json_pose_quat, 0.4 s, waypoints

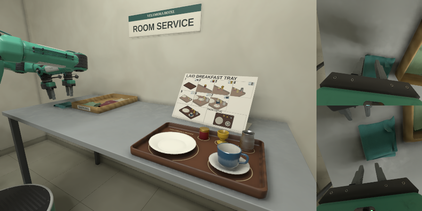R 466 102 75, 12 0 -99, 3 -100 0, 34. L 610 108 75, -3 0 -100, 4 -100 0, 34. Base. Camera -174 -1210 335, 83 49 -25, 51 -86 0
{"right": {"position": [0.466, 0.102, 0.075], "rotation": [0.001, -0.998, -0.016, -0.061], "gripper": 0.034}, "left": {"position": [0.610, 0.108, 0.075], "rotation": [0.001, 1.000, 0.018, -0.017], "gripper": 0.034}, "base": [0.000, 0.000, 0.000]}

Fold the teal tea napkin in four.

{"right": {"position": [0.449, 0.102, 0.077], "rotation": [0.003, -0.998, -0.016, -0.064], "gripper": 0.035}, "left": {"position": [0.604, 0.099, 0.071], "rotation": [0.000, 0.998, 0.056, -0.015], "gripper": 0.025}}
